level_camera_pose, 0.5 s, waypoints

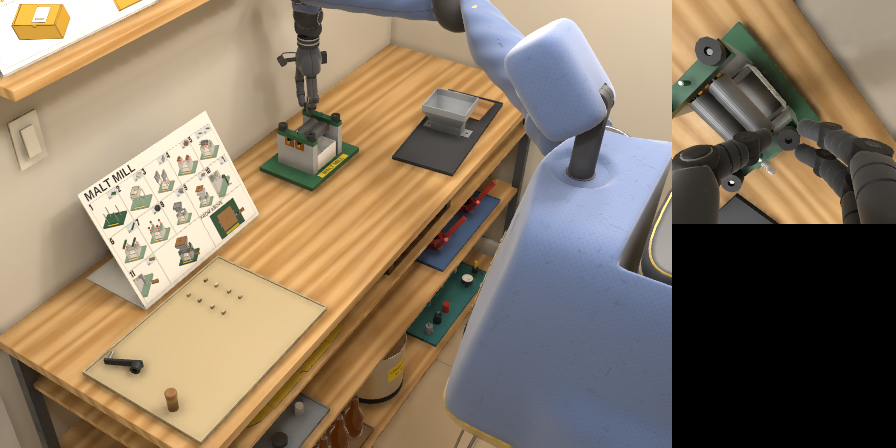R -67 1148 1970, 0 100 0, -22 0 98, 25, tips 0 -24 176, 15 24 177, -15 23 178. Base. Camera 1297, 0 63 78, 100 -1 0
R483787742500600500478500598025t500500500i500500500m500500500 B500500500

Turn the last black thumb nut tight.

R484787743499600500406499535027t500499501i500500501
